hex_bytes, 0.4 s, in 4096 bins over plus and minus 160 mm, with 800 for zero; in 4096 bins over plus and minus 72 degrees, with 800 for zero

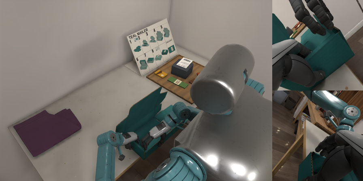R 80 910 601, -23 96 -16, -89 -27 -37, 67, tips 15 6 125, 21 88 125, 4 88 125. L -18 966 630, 10 99 10, -71 14 -69, 3, tips 15 -44 122, 20 -62 124, 4 -63 122. Base. Camera 1818, 0 67 74, 100 0 0

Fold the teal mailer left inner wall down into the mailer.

78184483B7F77E38164BE800800800800800800800800800800800800800800800FFF80080080080080080080780E7EE800800800
